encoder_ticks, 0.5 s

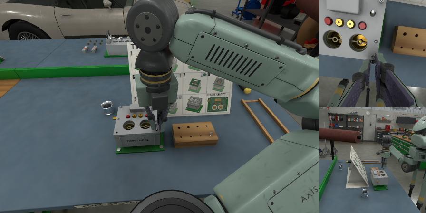R joints 56 108 -48 131 133 -106 -115, 469 79 1012, 0 0 -100, 41 -91 0, 8. Torso joints 584. Base. Head 13 45. Camera 236 18 1316, 69 15 -70, 22 -98 0
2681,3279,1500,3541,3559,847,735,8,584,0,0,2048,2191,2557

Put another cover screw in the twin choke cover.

2681,3263,1483,3563,3539,857,741,8,584,0,0,2048,2191,2557
